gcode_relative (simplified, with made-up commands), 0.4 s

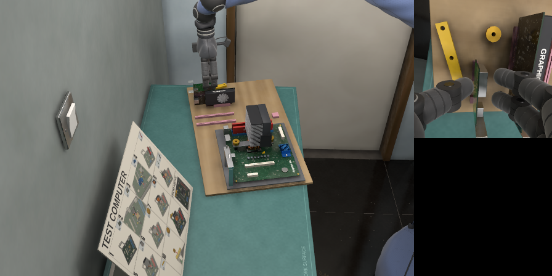R 984 -268 876, -3 13 -99, -22 97 14, 22, tips 0 -23 176, 15 22 178, -15 22 178. Base. Camera 830 1218 1939, 8 -74 -67, -100 -9 -3

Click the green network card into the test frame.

G91 G1 X-0.7 Y0.4 Z-8.9 A0.0 B0.0 C0.0 S22.5
